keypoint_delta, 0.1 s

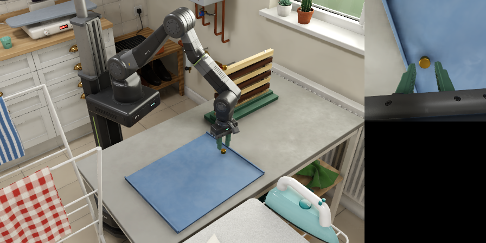R 136 1094 1269, 0 100 0, -86 0 -52, 32. Base. Camera 1146, -2 60 80, 100 4 0

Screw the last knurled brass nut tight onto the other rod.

R499502501501499500501499500 B500500500
